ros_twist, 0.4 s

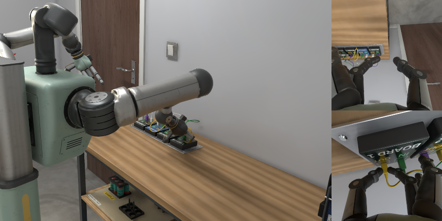R 699 -135 834, 78 -6 -62, 20 97 16, 8, tips 0 -17 143, 23 78 145, 0 8 146, -23 78 145. L 529 360 1039, 41 -15 -90, 34 94 0, 29, tips 0 24 145, 23 -102 129, 0 -23 146, -23 -99 132. Base. Camera -530 -946 1427, 75 59 -30, 62 -78 4

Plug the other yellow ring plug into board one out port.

right_twist: {linear: {x: 0.000, y: -0.003, z: -0.001}, angular: {x: 0.00, y: 0.00, z: 0.00}}
right_gripper: {position: 0.011}
right_thumb: {thumb_x: 0.000, thumb_y: -0.052, thumb_z: 0.021}
right_index: {index_x: 0.000, index_y: 0.000, index_z: 0.000}
right_middle: {middle_x: 0.000, middle_y: 0.073, middle_z: 0.046}
right_ring: {ring_x: 0.000, ring_y: 0.000, ring_z: 0.000}
left_twist: {linear: {x: 0.000, y: 0.000, z: 0.000}, angular: {x: 0.00, y: 0.00, z: 0.00}}
left_gripper: {position: 0.030}
left_thumb: {thumb_x: 0.000, thumb_y: 0.000, thumb_z: 0.000}
left_index: {index_x: 0.000, index_y: 0.000, index_z: 0.000}
left_middle: {middle_x: 0.000, middle_y: 0.000, middle_z: 0.000}
left_ring: {ring_x: 0.000, ring_y: 0.000, ring_z: 0.000}
cmd_vel: {linear: {x: 0.000, y: 0.000}, angular: {z: 0.000}}
